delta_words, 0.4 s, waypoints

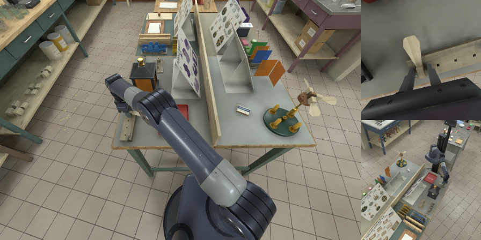R -290 688 491, -1 100 0, 1 0 -100, 34. Base. Camera 1590, 0 84 54, 100 0 0

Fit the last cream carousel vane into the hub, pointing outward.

R right 0 close 32 B500500500
